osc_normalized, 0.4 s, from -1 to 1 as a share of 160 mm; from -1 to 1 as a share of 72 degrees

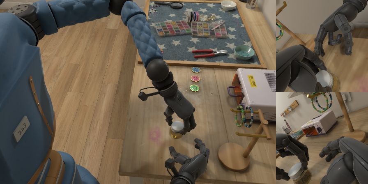R 625 35 42, -28 86 -43, 95 31 0, 72, tips 17 3 123, 28 91 125, 6 91 125, -13 40 67. L 599 111 52, 0 0 -100, -86 50 0, 35, tips 17 -20 123, 26 -70 124, 6 -71 124, -14 -43 57. Camera 512 -411 742, -7 70 -71, 100 9 -1

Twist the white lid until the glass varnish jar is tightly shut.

[-0.048, 0.153, -0.038, 0.000, 0.000, 0.000, -0.49, 0.000, 0.000, 0.000, 0.000, 0.000, 0.000, 0.000, 0.000, 0.000, 0.000, 0.000, 0.000, -0.008, 0.011, -0.001, 0.000, 0.000, -0.306, 0.58, -0.002, -0.017, -0.006, 0.000, 0.016, -0.003, 0.000, 0.010, -0.001, 0.000, 0.000, 0.000]
